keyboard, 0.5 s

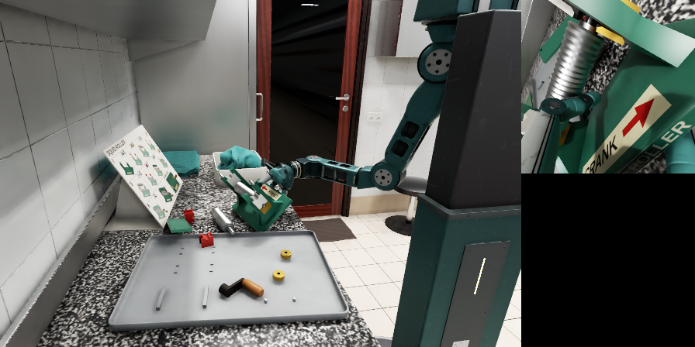R -2 457 998, -67 65 -36, 58 76 30, 51, tips 0 -20 153, 35 20 155, -35 20 154. Base. Camera 1358, 0 33 94, 100 -1 0

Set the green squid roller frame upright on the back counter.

> d11 r16 w6 x12 index -2 -1 -1 middle 1 -1 0
